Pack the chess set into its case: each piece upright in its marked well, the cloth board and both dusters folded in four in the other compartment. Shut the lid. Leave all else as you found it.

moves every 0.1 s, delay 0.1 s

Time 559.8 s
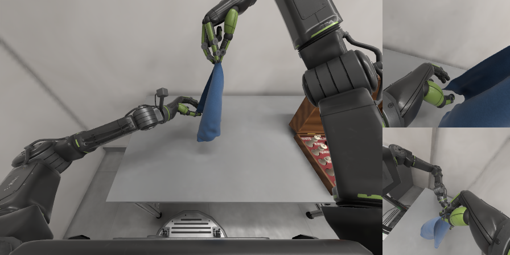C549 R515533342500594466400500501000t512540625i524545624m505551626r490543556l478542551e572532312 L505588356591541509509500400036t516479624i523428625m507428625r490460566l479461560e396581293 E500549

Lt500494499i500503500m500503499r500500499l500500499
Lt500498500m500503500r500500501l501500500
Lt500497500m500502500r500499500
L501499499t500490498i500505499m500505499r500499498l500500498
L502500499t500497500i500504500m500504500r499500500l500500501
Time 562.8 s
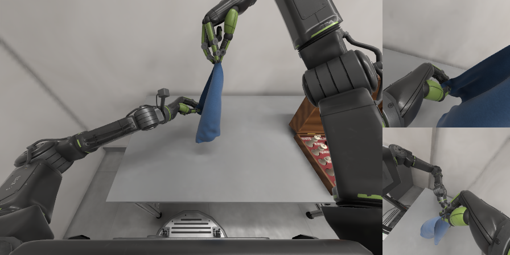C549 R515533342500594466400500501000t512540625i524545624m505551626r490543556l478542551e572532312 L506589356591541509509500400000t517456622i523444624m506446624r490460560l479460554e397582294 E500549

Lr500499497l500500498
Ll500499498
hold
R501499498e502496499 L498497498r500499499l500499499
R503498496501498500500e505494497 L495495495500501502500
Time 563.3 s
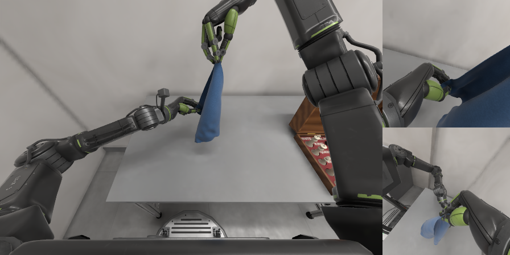C549 R515533342500594466400500501000t512540625i524545624m505551626r490543556l478542551e572532312 L506588356591541509509500400000t517456622i524444624m507446624r490459557l478459551e397581293 E500549

R505497493502497501500e508495497 L491491492500502504500r499498499
R506496491502496502500 L487487489499502506500
R508496490502496502500 L484485488499503508500
R509496490502495501500 L484484488500503508500
R508496489502495501500 L484484488500503508500
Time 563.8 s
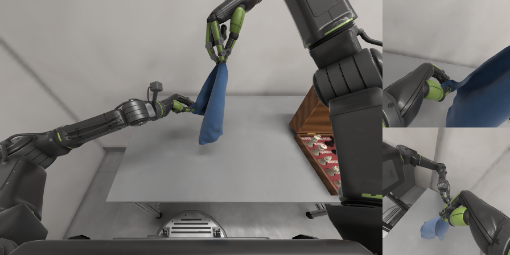C549 R519532339500595469400498493000t512540625i524545624m505551626r490543556l478542551e577531310 L498582351586551505505501400000t517456622i524444624m507446624r490457556l478458551e390571292 E500549

R508496489502495502500 L484484487499504508500
R508497490502495502500e510500496 L484484487499504508500
R507499490502495502500e510500496 L485484487500504508500
R507501489502495502500e511501496 L485484486500504509500
R507503489502495502500e511503496 L485484486500503509500
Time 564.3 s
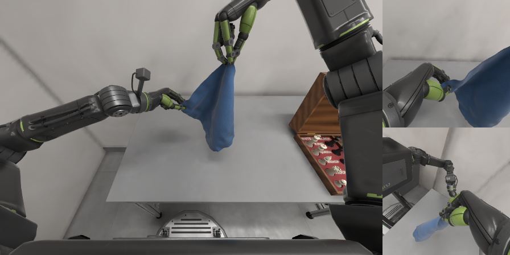C549 R522531334500596473401495484000t512540625i524545624m505551626r490543556l478542551e583532308 L489575344577564499499500400000t517456622i524444624m507446624r490457556l478458551e383559288 E500549

R507502490502495502500e511503496 L485484486500503508500e490480492
R507502490502495502500 L485484486500504508500
R506503490502495502500 L485484486501504509500
R505507490502495502500 L487485485501504509500
R504510490503494503500 L487485484501504509500
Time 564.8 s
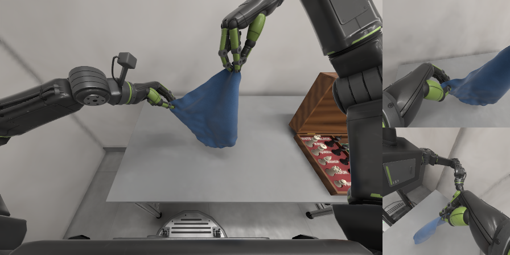C549 R526534329498597477404492475000t512540625i524545624m505551626r490543556l478542551e588535307 L481568337566575495492501400000t517456622i524444624m507446624r490457556l478458551e379550283 E500549

R504512490502494503500 L488485484501504510500
R504512490502494503500 L488484484501504510500
R504512489502495502500 L488484484500504509500
R503514489502495502500 L488485483501504509500
R500518489502494503500 L490485481502504510500
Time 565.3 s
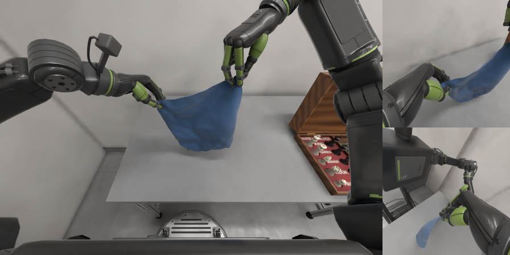C549 R527541324496598481407489464000t512540625i524545624m505551626r490543556l478542551e593542305 L473560328552585493485500401000t517456622i524444624m507446624r490457556l478458551e377544279 E500549

R498521489502493504500 L491485480502504511500
R498521490502494504500 L492485481502504511500
R499519491502494503500e507513496 L494486483501504510500
R499515492502495502500 L495489486501504508500
R499510494 L496492490501503505500
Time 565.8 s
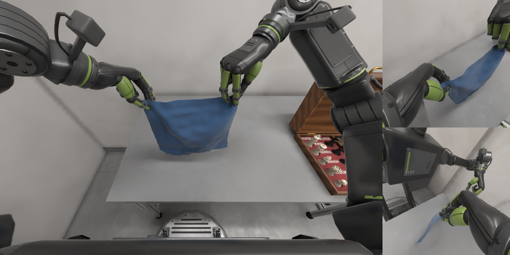C549 R526552320492598484412485454000t512540625i524545624m505551626r490543556l478542551e597549304 L468554319535593492478500403000t517456622i524444624m507446624r490457556l478458551e377538279 E500549

hold
hold
hold
hold
hold
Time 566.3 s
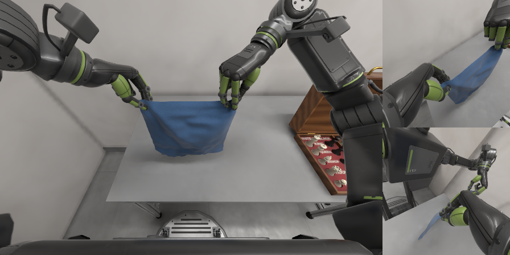C549 R526553319492598484413485453000t512540625i524545624m505551626r490543556l478542551e597550303 L468553318533594492477500403000t517456622i524444624m507446624r490457556l478458551e377537279 E500549

hold
hold
hold
hold
hold
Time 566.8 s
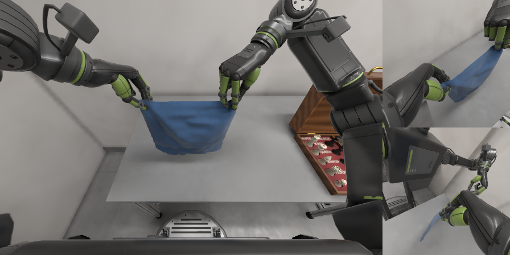C549 R526553319492598484413485453000t512540625i524545624m505551626r490543556l478542551e597550304 L468553318533594492477500403000t517456622i524444624m507446624r490457556l478458551e377537279 E500549

hold
hold
hold
hold
hold
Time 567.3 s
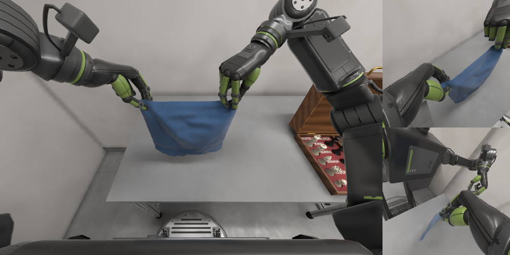C549 R526553319492598484413485453000t512540625i524545624m505551626r490543556l478542551e597550304 L468553318533594492477500403000t517456622i524444624m507446624r490457556l478458551e377537279 E500549

hold
hold
hold
R501501495 L501501496499500501500
R501503492 L501502492498501501500
R501504488 L501504488498503501500
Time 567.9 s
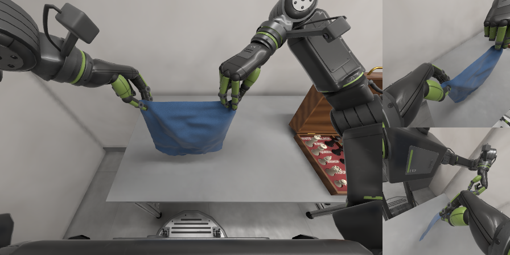C549 R526553318492598484413485453000t512540625i524545624m505551626r490543556l478542551e598551303 L468554317533594491476499403000t517456622i524444624m507446624r490457556l478458551e377537279 E500549

R501506485 L500506485497504500500
R501507484 L500507484497504501500
R501507484 L500507484497503501500e497499494
R501507483 L501507485496503501500
R501507484 L501507485496503501500
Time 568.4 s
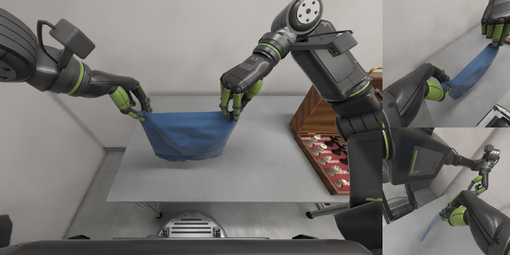C549 R526557311492598484413485453000t512540625i524545624m505551626r490543556l478542551e602554300 L468557310531594484471494405000t517456622i524444624m507446624r490457556l478458551e376538276 E500549

R501510490 L500509490498503501500
R501512496 L500512495499502500500
R501515500 L500515500
R501515503 L500515503
R500513508501501501500 L500513508501499501500
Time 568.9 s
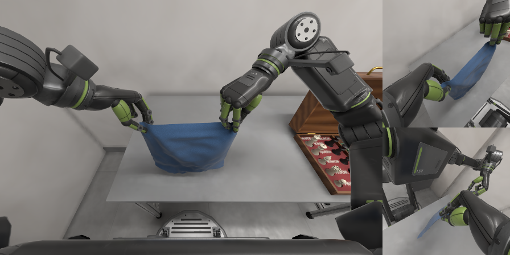C549 R526564308492598484413485453000t512540625i524545624m505551626r490543556l478542551e604558298 L468564307530593480467491406000t517455622i524444624m507446624r490457556l478458551e374541275 E500549

R500510514503502502500e502503498 L500510513503497501500i497511496
R501510516503503501500 L500509516503497500500
R501509517503504501500 L500509517503497500500m499509496
R500510518503503501500 L500510518503497500500t501483492
R500510519502503501500 L499510519503498501500
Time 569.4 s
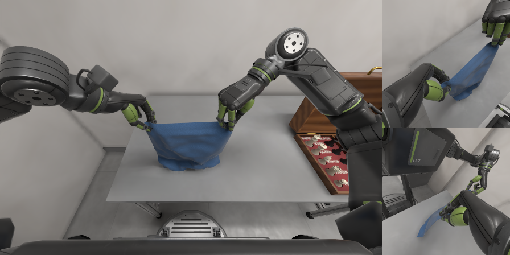C549 R526570316489599488411485457000t512541625i524545624m505551626r490543556l478542551e604560297 L468570315530594485472494404000t517456622i523444625m506446624r490457556l478458551e375544277 E500549

R500510520502503501500 L499510520503498501500t501482492
R501511521502502501500 L500510521503498501500
R501510521502502501500 L500510521503498500500
R500510522503502500500 L500510521502498500500
R500510521503502500500 L499510521502498501500e503502506
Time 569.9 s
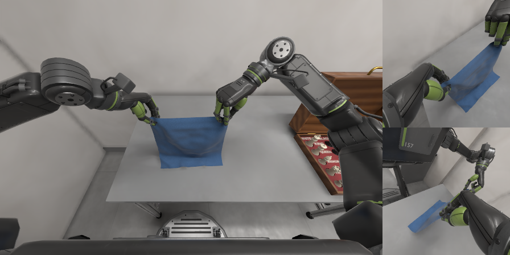C549 R526576328487599492409485460000t512541625i524545624m505551626r490543556l478542551e601563299 L467576327529595491475498403000t517455622i523444625m506446624r490457556l478458551e377547281 E500549

R500511521502503501500 L499510521502498501500
R500512520502503501500 L500511520502499501500
R501513519503503501500 L500513520
R501513520503504501500 L500513520501500501500
R501513520503504501500 L500513520
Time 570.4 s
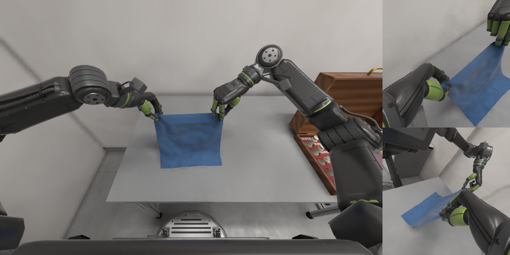C549 R526583339485599497408485464000t512541625i524545624m505551626r490543556l478542551e598566301 L467583339528596493477500403000t517455622i523443625m506446624r490457556l478458551e380550285 E500549

R500513519503504500500 L499513520501500501500
R500513519503504500500e496502502 L499512519
R501513519503504501500e496501503 L499512519501500501500m499509495
R501512519503504501500 L500512520
R501513519503503501500 L500514519500499501500
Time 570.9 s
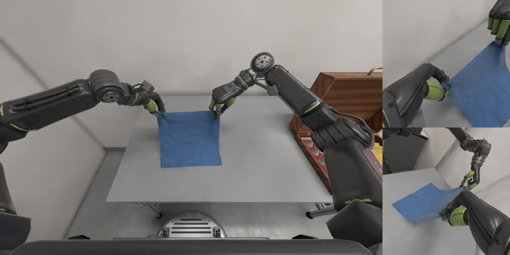C549 R526591351484599502406485470000t512541625i524545624m505551626r490543556l478542551e595567302 L467590350526596494476500403000t517455622i523443625m506447624r490457556l478458551e384553289 E500549

R501515519503503501500 L499515519500499501500
R500515518503503500500 L499515519501500501500e509503509
R500514518503502500500 L499515518501500501500
R501514518503502501500 L499514518
R501515518503503501500 L499515518
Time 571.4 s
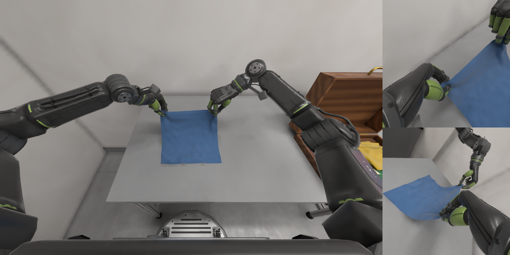C549 R525599361483598507405485474000t512541625i524545624m505551626r490543556l478542551e590570304 L467599360525597494477500403000t517455622i523443625m506447624r490457556l478458551e388556294 E500549

R501515518503503500500 L499514518500500501500
R501514516503503500500 L499514517
R501513515503503501500 L499513516
R501512515503503501500 L499512515
R501512514503503500500 L499512514
